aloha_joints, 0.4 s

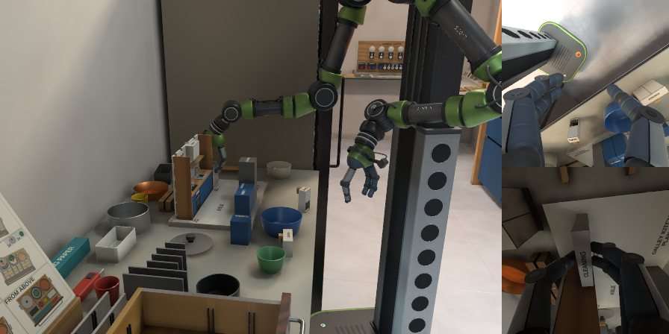R joints 4 9 78 -3 -46 -165, 589 -246 86, 3 11 -99, -97 26 0, 12, tips 0 -15 144, 12 14 146, -12 14 146. L joints -50 -54 132 -41 -74 -91, 172 221 150, 0 0 -100, 87 49 0, 65, tips 0 42 145, 12 -40 146, -12 -41 147. Torso joints 838. Base. Camera 597 1382 640, -9 -94 -32, -100 10 0
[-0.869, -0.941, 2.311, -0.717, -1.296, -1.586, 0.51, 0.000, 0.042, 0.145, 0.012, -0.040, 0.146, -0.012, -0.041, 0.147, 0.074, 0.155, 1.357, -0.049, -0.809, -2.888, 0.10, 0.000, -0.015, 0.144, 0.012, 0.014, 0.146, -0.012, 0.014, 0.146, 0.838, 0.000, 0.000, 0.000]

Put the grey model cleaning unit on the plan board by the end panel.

[-0.869, -0.942, 2.311, -0.717, -1.296, -1.585, 0.51, 0.000, 0.042, 0.145, 0.012, -0.040, 0.147, -0.012, -0.040, 0.146, 0.068, 0.154, 1.352, -0.052, -0.804, -2.880, 0.00, 0.000, 0.002, 0.137, 0.012, -0.003, 0.140, -0.012, -0.003, 0.138, 0.838, 0.000, 0.000, 0.000]
